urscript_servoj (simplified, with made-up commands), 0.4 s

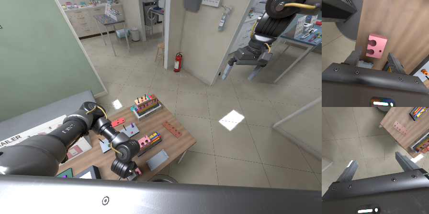R joints 126 34 -121 87 -84 30 136, 560 -337 1315, 0 0 -100, 0 100 0, 110. L joints 60 15 -127 128 -71 -50 158, 207 172 886, 0 0 -100, 73 69 0, 75. Torso joints 931. Base. Camera 126 3 1620, 62 3 -78, 4 -100 0
right: servoj([2.2039, 0.5933, -2.1038, 1.5129, -1.4596, 0.5202, 2.3791])
right: rq_move(0)
left: servoj([1.0532, 0.2602, -2.2248, 2.2276, -1.2460, -0.8724, 2.7514])
left: rq_move(82)
set_torso([0.931])
set_base([0.000, 0.000, 0.0000])

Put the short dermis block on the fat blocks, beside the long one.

left: servoj([0.9908, 0.3123, -2.2052, 2.1287, -1.1465, -0.8938, 2.5618])
set_base([0.000, 0.000, -0.0004])
